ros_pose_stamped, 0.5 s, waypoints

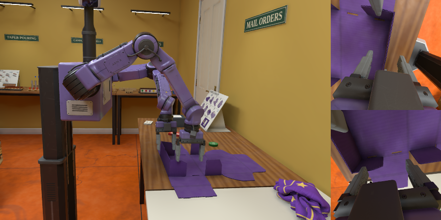R 514 -187 890, -2 0 -100, 99 11 -2, 94. L 418 -91 902, 3 -24 -97, -99 -11 0, 62. Base. Camera 341 -1230 1306, 6 98 -19, 100 -5 4
right_pose: {position: {x: 0.5144, y: -0.1874, z: 0.8897}, orientation: {x: -0.668, y: -0.744, z: 0.007, w: 0.007}}
right_gripper: {position: 0.0938}
left_pose: {position: {x: 0.4177, y: -0.0914, z: 0.9019}, orientation: {x: 0.741, y: -0.661, z: 0.093, w: 0.082}}
left_gripper: {position: 0.0624}
base: {forward: 0.0000, left: 0.0000, turn_left: 0.000}

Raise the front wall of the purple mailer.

right_pose: {position: {x: 0.5148, y: -0.1883, z: 0.8836}, orientation: {x: -0.668, y: -0.744, z: 0.001, w: 0.002}}
right_gripper: {position: 0.0940}
left_pose: {position: {x: 0.4160, y: -0.0924, z: 0.8750}, orientation: {x: 0.741, y: -0.660, z: 0.092, w: 0.086}}
left_gripper: {position: 0.0294}
base: {forward: 0.0001, left: 0.0000, turn_left: 0.000}
